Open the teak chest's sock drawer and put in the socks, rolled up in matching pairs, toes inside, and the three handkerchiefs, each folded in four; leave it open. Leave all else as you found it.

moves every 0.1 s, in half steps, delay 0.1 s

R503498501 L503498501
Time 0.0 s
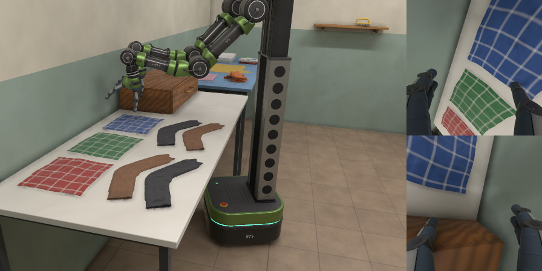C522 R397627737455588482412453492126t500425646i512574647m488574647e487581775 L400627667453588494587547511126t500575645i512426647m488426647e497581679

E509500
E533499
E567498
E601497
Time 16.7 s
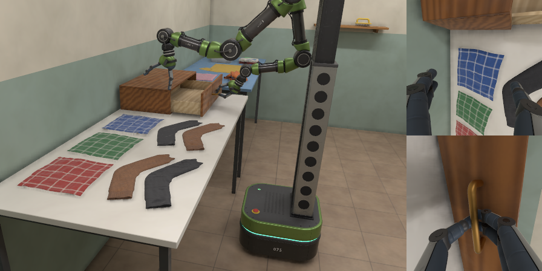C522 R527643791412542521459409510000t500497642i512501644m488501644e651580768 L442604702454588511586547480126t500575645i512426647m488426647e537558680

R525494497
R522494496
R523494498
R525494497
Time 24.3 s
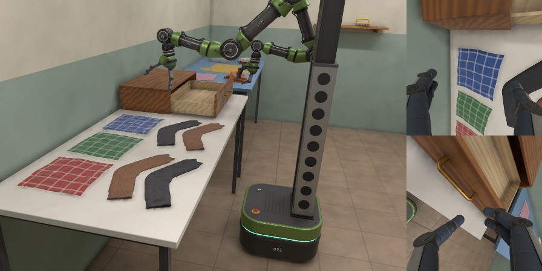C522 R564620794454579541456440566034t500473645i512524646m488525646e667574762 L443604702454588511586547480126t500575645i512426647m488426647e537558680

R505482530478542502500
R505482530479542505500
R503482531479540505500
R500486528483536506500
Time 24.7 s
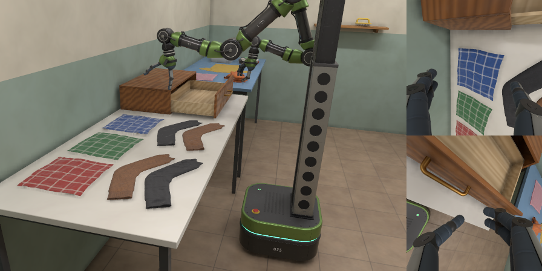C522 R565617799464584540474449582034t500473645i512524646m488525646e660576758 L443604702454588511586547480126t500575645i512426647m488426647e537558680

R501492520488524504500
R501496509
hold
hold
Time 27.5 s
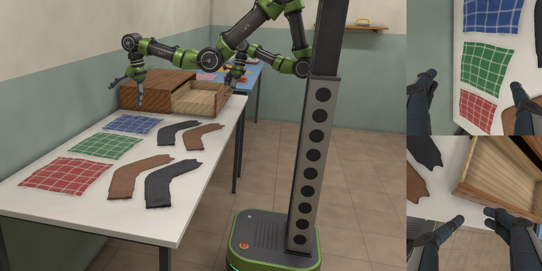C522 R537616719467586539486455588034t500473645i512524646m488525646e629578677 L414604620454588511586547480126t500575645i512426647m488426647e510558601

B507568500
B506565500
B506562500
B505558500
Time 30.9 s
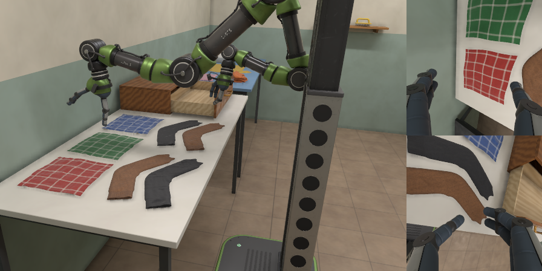C522 R516616659467586539486455588034t500473645i512524646m488525646e607578612 L394604559454588511586547480126t500575645i512426647m488426647e488558536

R468506520493506496500 L534534537501478506500t500497500i500503500m500503500
R457510527490508494500t500499500i500501500 L543544549502470508500t500492500i500508500m500508500
R446514533488510493500t500504499i500497499m500497499 L556554561501464506500t500495501i500502501m500502501
R439516537487512491500t500501500i500500501m500499500 L559554568501458506500t500487503i500510502m500510502
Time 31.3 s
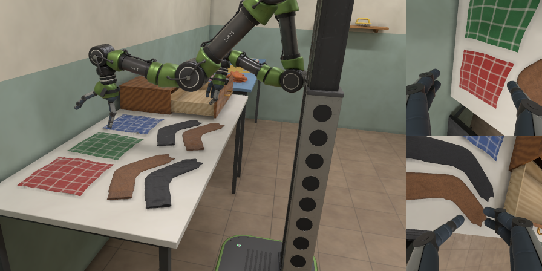C522 R511617662471589536488459590035t500473645i512525646m488525646e600580616 L399610565450586505586550491119t500568646i512433647m488433647e493562538

R436516540485514489500t500506499i500496499m500495499 L561550568504456499500t500497499i500504499m500504499
R438518542483516488500t500500501i500501501m500500501 L561544566505454495500t500494498i500508499m500508499
R446520542483518488500t500503500i500497500m500497500 L560538562508454490500t500496497i500506498m500506498
R456524539483520490500t500498501i500501501m500502501 L560534560507454488500t500492499i500509499m500509499
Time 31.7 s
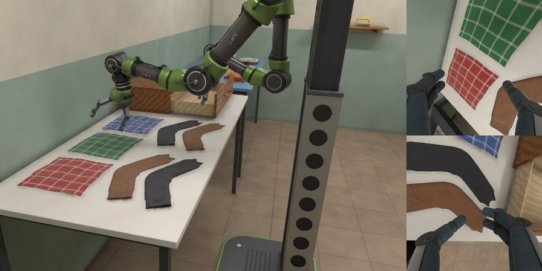C522 R500620669480593530493468594029t500477645i512523646m488523646e584584624 L408619576451587494586550514104t500561646i512440647m488440647e500566543

R468524537484524494500m500501500 L559530558509454486500t500499500i500501500m500501500
R477524534487528497500 L559528556509454486500t500488501i500509501m500509501
R485524532489530498500i500501500 L558526554509456487500t500496500i500504500m500504500
R489524529490530500500 L558526552507456488500t500493499i500508499m500508499
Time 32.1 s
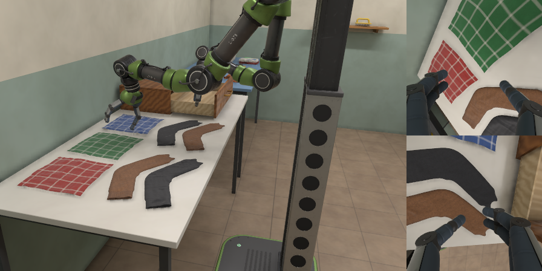C522 R495625675488596524506477597031t500476645i512523647m488524646e574584631 L418624586460591485582542539089t500552646i512447647m488447647e503567546

R489524529490530500500 L557524550507454488500t500501499i500499499m500499499
R489524529490530500500 L555524551507454486500t500490499i500506500m500506500
R489526529490530500500 L553526551509454486500t500497500i500503500m500503500
R489526529492530500500 L553526551509454487500t500492500i500512500m500512500
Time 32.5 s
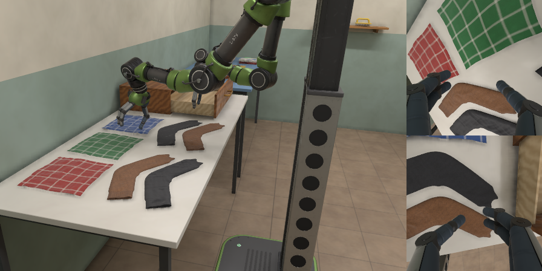C522 R493629680492598520523483596031t500475645i512524647m488524646e570584634 L428629595472594480572535561078t500546645i512452647m488452647e505567549

R492528529492530500500 L553526551509454487500t500495500i500512500m500512500
R492528529492530500500 L555528549509456487500t500491500i500512500m500512500
R494528528490530500500 L553530549512456491500t500492500i500504500m500504500
R496528528490530500500 L555532549515456492500t500483497i500510498m500510498
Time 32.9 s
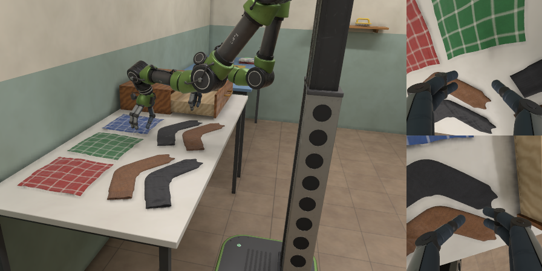C522 R491634685495599516539487591031t500475645i512524647m488524646e567583637 L437633604484596478555527579058t500539645i512464647m488464647e506567552

R496528528490530500500 L552532547518456496500t500495500i500505500m500505500
R498530527492530500500t500501500i500499500 L552530547519456495500t500496500i500505500m500505500
R500530527492530500500m500499500 L552532545519456495500t500488497i500512498m500512498
R500530527490530500500 L552532545518454496500t500497500i500504500m500504500
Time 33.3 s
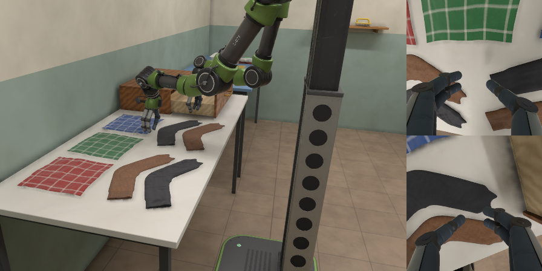C522 R490640690498599510555493583031t500476645i512523647m488524646e565583640 L445639612492598484533517593043t500530645i512470646m488470646e511570552

R501530529490530500500 L552534545518454496500t500493499i500506499m500506499
R503532528490530500500 L550534546518456498500t500502502i500500501m500500501
R504532526492528500500t500499500 L547532542518458498500t500495500i500504500m500504500
R503528522494526499500 L542528537516462498500t500501501i500501501m500501501
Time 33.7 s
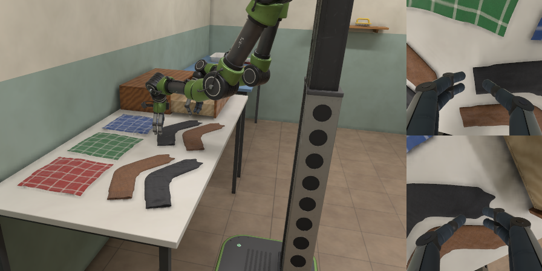C522 R490645695499600504568498573030t500476645i512523647m488523646e563582643 L454645621498600493508508599031t500524644i512476646m488476646e517573551

R504522518494520499500 L536524528514470497500t500494498i500504499m500504499
R505516511496516499500 L525518521510478498500t500502501i500499501m500499501
R504508507 L517510512506486499500
L509504504
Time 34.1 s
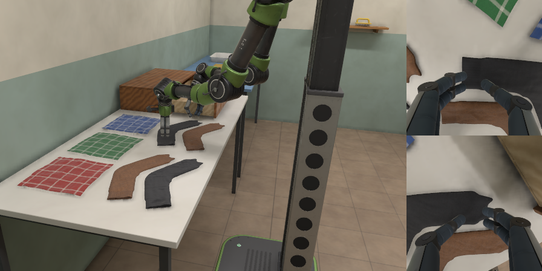C522 R491649698500600500577500564030t500475645i512523647m488523646e562581645 L459649626500600499491501600026t500521644i512478646m488478646e522575550

hold
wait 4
R501498496 L501498498
L503496497
hold
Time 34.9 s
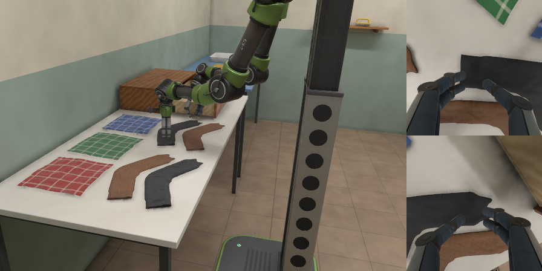C522 R491649698500600500577499564030t500475645i512523647m488523646e562581646 L460650626500600500489500599030t500524645i512477647m488477647e522575549

hold
L501498498
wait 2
R501514498 L501514496
R501530498 L501532496
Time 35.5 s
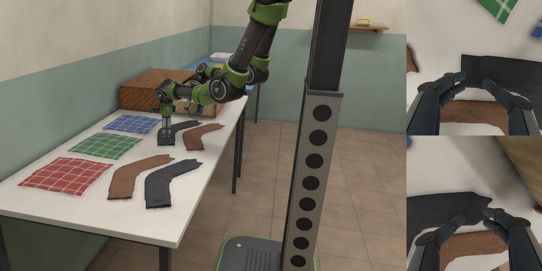C522 R491650698500600500577499564030t500475645i512523647m488523646e562581646 L460649626500600500489500599030t500524645i512477647m488477647e523575549

R503544497 L501546496
R504544499 L501546496
R504532499 L503532495
L503516495
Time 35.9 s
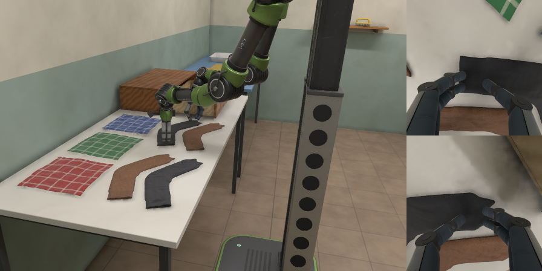C522 R491656698500600500577500564030t500475645i512523647m488523646e561581646 L460656626500600500489500599030t500524645i512477647m488477647e521574550

hold
hold
hold
hold
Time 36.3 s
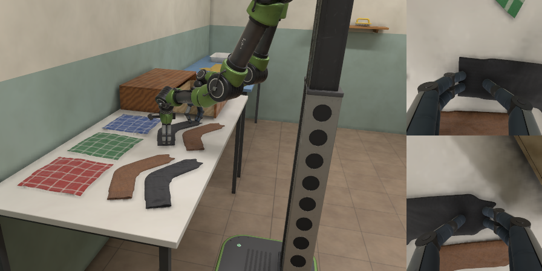C522 R491658698500600500577500564030t500475645i512523647m488523646e561581647 L460658626500600500489500599030t500524645i512477647m488477647e521574551

R501500498 L501500498
hold
R501500498 L501502498
R501500498 L501502498
R501502498 L501502498
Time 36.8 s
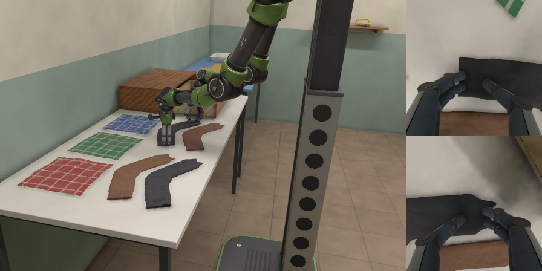C522 R491658698500600500577499564030t500475645i512523647m488523646e561581647 L460658626500600500489500599030t500524645i512477647m488477647e521574551

L501502498
L501504498
R501500498
L501502498
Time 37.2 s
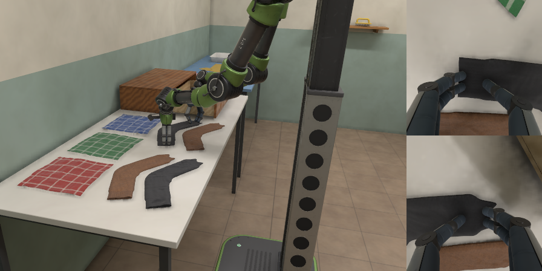C522 R491659698500600500577500564030t500475645i512523647m488523646e561581647 L460659626500600500489500599030t500524645i512477647m488477647e521574551

hold
Lt500501500
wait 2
R501500498
hold
Rt500501500 L501500498
R501502498
Rt500505500i500495500m500496500 Lt500496500i500505500m500505500
L501502498
R501500498i500495500m500496500 Lt500495500i500505500m500505500
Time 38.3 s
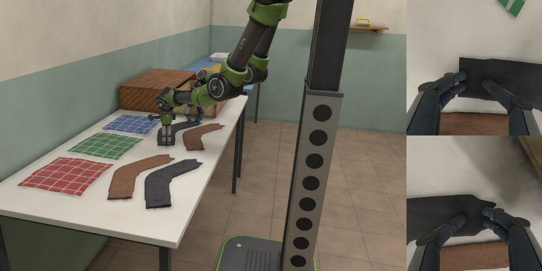C522 R491659698500600500577500564027t500478645i512521647m488522646e560581647 L460659625500600500489500599027t500523645i512479647m488479647e521574551

Rt500504500i500495500m500496500 Lt500495500i500505500m500505500
Rt500504500i500495500m500496500 Lt500495500i500505500m500505500
Rt500504500i500495500m500496500 Lt500495500i500505500m500505500
Rt500504500i500495500m500496500 Lt500495500i500505500m500505500
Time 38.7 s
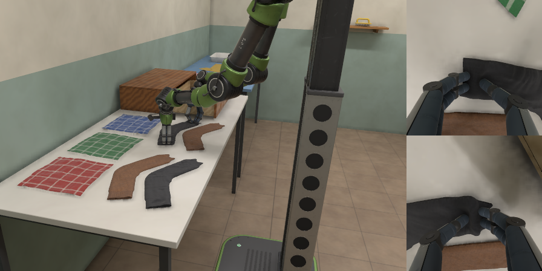C522 R491659698500600500577500564017t500482645i512515647m488517646e561581647 L460659626500600500489500599016t500518645i512485647m488485646e521574551

R502502500t500504500i500495500m500496500 Lt500495500i500505500m500505500
Rt500504500i500495500m500496500 Lt500495500i500505500m500505500
R502500500t500504500i500495500m500496500 L501502498t500495500i500505500m500505500
Rt500504500i500495500m500496500 Lt500495500i500505500m500505500
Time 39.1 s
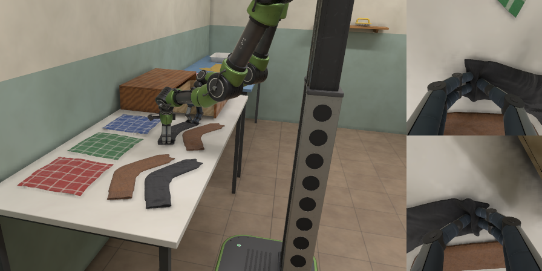C522 R491659698500600500577500564009t500486645i512510647m488513646e560581647 L460659626500600500489500599006t500513646i512490647m488490646e521574551

Rt500505500i500495500m500496500 Lt500495500i500505500m500505500
Rt500505500i500495500m500496500 Lt500494500i500505500m500505500
R501502498t500505500i500495500m500496500 Lt500499500i500505500m500505500
Rt500505500i500494500m500495500 Li500506499m500506499
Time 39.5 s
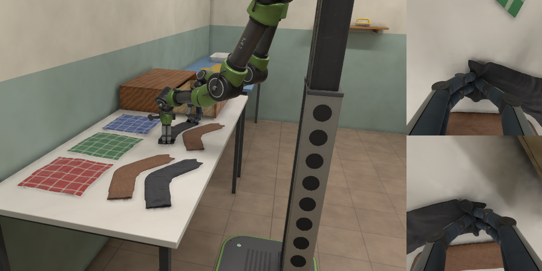C522 R491659698500600500577500564000t500490646i512505647m488508646e560581647 L460658626500600500489500599000t500510646i512494647m488493647e521574551

Rt500501500m500495500 Lt500492496i500506497m500506497
R502502500m500495500 L501502498t500479490i500514493m500514493
R502502500500500500500i500497499m500494500 Lt500469481i500522487m500522487
Rt500509496i500492496m500495497 Lt500467478i500524485m500524485
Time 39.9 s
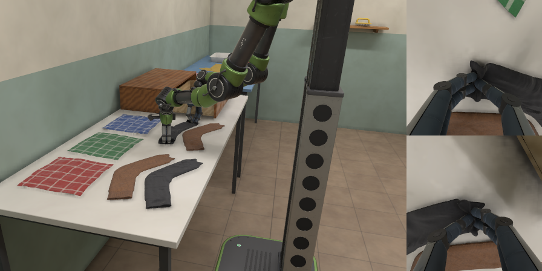C522 R491658698500600500577500564000t500489646i512503648m488505647e560581647 L460659626500600500489500599000t500509646i512496647m488496647e521574551

R501500498t500521489i500483491m500487492 L501502498t500468479
Rt500531481i500475485m500479486
Rt500533479i500473484m500477486 Lt500469480i500523486m500524486
Rm500478487
R502500500t500531480
hold
R501502498i500474484 L501502496
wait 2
R501500498
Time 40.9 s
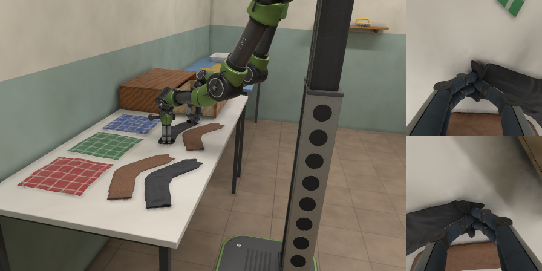C522 R491659698500600500577500564000t500492645i512502647m488502645e561581647 L460659626500600500489500599000t500507645i512497646m488496646e521574551

L501504498
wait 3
R500492498 L502494500
R499482496 L502484501
R499466494 L503468505
R500452490 L504454507
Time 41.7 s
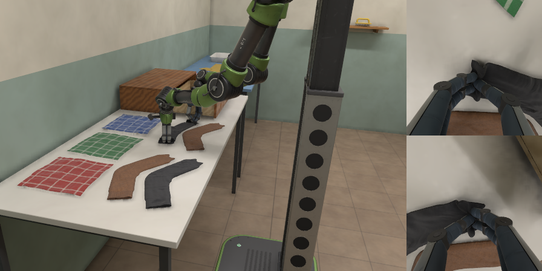C522 R491657698500600500577500564000t500492645i512502647m488502645e561581647 L460658626500600500489500599000t500507645i512497646m488496646e521574551

R499440486 L505442505
R498434482 L504436501
R497432480 L501432498
R497432478 L500430492
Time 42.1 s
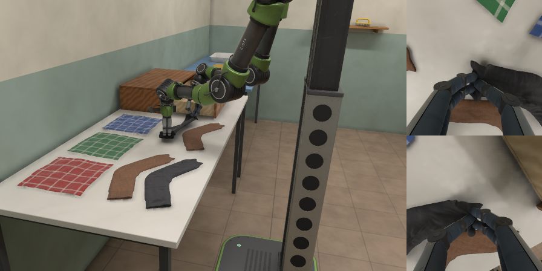C522 R491648696500600500577500564000t500492645i512502647m488502645e562582644 L461648627500600500489500599000t500507645i512497646m488496646e523575550

R496432476 L499430486
R496434474 L497432480
R495438472 L496438476
R495444472 L496444476
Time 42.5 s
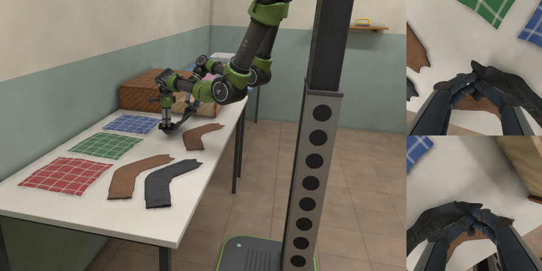C522 R490637692500600500577500564000t500492645i512502647m488502645e564582642 L460637625500600500489500599000t500507645i512497646m488496646e524576547

R496454476 L497456478
R496466482 L498468482
R497480488 L499480488
hold
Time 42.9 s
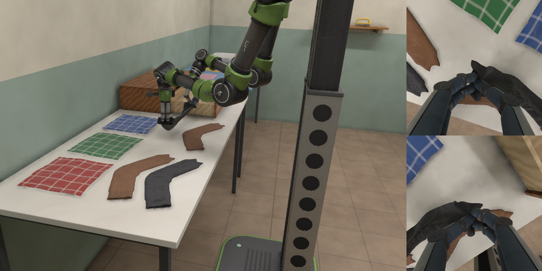C522 R489630689500600500577500564000t500492645i512502647m488502645e565583640 L459630622500600500489500599000t500507645i512497646m488496646e525577546

R501496498
hold
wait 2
R500498492 L500500492
R500498484 L500500484
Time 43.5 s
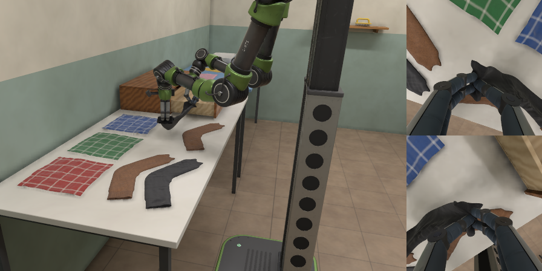C522 R489629688500600500577500564000t500492645i512502647m488502645e565583640 L459629622500600500489500599000t500507645i512497646m488496646e525577545

R498498474 L499498471
R497498464 L497498464500498500500
R495498454 L497498453
R495498444 L497500445
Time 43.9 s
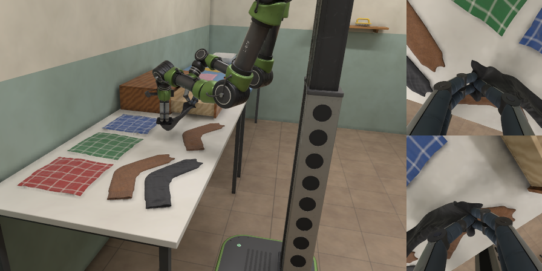C522 R488629684500600500577500564000t500492645i512502647m488502645e566583639 L459629618500600500489500599000t500507645i512497646m488496646e526578543

R493498436 L496498433
R493498426498498500500 L494498425
R491500418 L494500415500498500500
R490498414 L494500413
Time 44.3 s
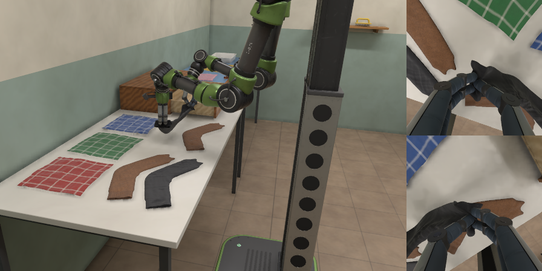C522 R487629674500600500577500564000t500492645i512502647m488502645e569583635 L458629607500600500488500599000t500507645i512497646m488496646e529580538

R489500410500498500500 L495500409
R489498410 L495498409
R491500410 L495498409498498500500
R489498412 L495500409
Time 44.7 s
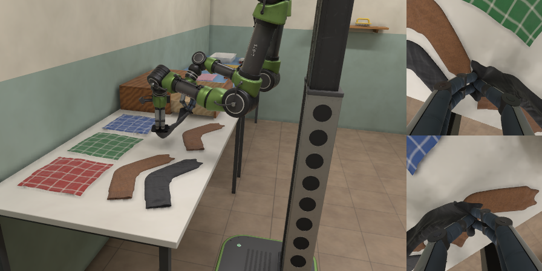C522 R484629659500600500576500565000t500492645i512502647m488502645e573584631 L457629592500600501487500599000t500507645i512497646m488496646e533582532

R491500410 L493500409
R489498410500498500500 L495500409500498500500
R491500410 L493498411
R489498412 L495498409
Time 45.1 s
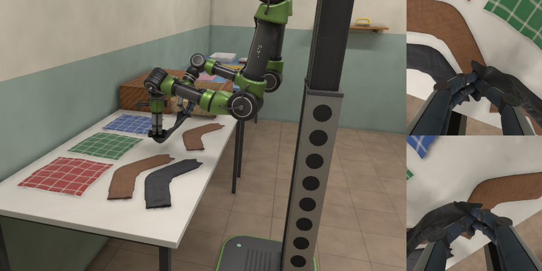C522 R483629644501600500576499565000t500492645i512502647m488502645e577584629 L455629577500600500486500599000t500507645i512497646m488496646e537583527

R489498412499498502500 L493498411
R489498412 L495500409498498500500
R489500412 L495500411
R489500410498498500500 L495500409
